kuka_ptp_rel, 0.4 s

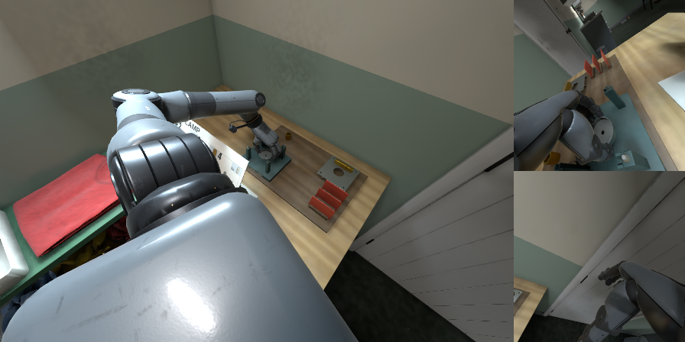R joints 105 45 -60 74 -105 92 -130, 602 2 561, 0 0 -100, 100 0 0, 96, tips 17 -13 122, 29 106 123, 6 107 125, -18 107 121. L joints -15 74 -4 90 112 -58 -78, 393 502 62, -1 0 -100, -54 84 1, 49, tips 18 -15 124, 26 -79 124, 6 -80 125, -14 -43 56. Torso joints 753. Base. Head 59 55. Camera 88 62 697, 30 49 -82, 86 -51 0

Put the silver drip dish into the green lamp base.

R: PTP_REL {A1 0.02, A2 -0.05, A3 -0.01, A4 -0.06, A5 -0.01, A6 0.01, A7 -0.02}
L: PTP_REL {A1 -0.35, A2 -0.36, A3 0.22, A4 0.04, A5 -0.14, A6 0.56, A7 -0.65}
L: GRIP(34.3)
